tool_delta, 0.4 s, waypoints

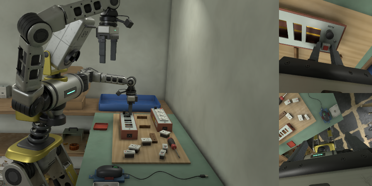R -115 98 1026, 0 100 0, -22 0 -98, 110. L -39 511 1702, 0 100 0, -10 0 99, 29. Base. Camera 1390, 1 22 98, 100 -5 0

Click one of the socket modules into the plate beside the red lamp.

R500500501 L500500496501500500501 B500500500
